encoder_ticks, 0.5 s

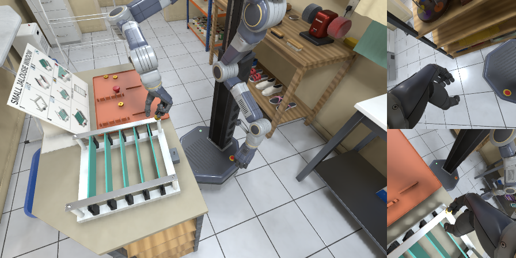R joints -5 73 -82 66 79 -93 -106, 452 71 1006, 47 -4 -88, -88 6 -48, 29, tips 15 25 125, 24 68 126, 6 69 125, -10 40 66, -21 39 60. L joints 87 -20 -9 85 10 -63 -82, 150 349 706, -42 0 -91, -91 0 42, 38, tips 15 -20 124, 21 -73 125, 4 -74 125, -12 -74 122, -28 -76 110. Torso joints 703. Base. Camera 693 568 1547, -43 -48 -77, -75 66 1
1986,2881,1119,2797,2952,989,843,29,15,25,125,24,68,126,6,69,125,-10,40,66,-21,39,60,3035,1823,1944,3015,2160,1327,1110,38,15,-20,124,21,-73,125,4,-74,125,-12,-74,122,-28,-76,110,703,0,0,2048

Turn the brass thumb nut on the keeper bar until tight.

1973,2909,1059,2813,2952,961,313,29,15,25,125,24,68,126,7,69,125,-10,40,66,-21,39,60,3035,1824,1944,3012,2160,1329,1110,39,15,-20,124,21,-74,126,4,-74,125,-12,-74,122,-28,-76,110,704,0,0,2048
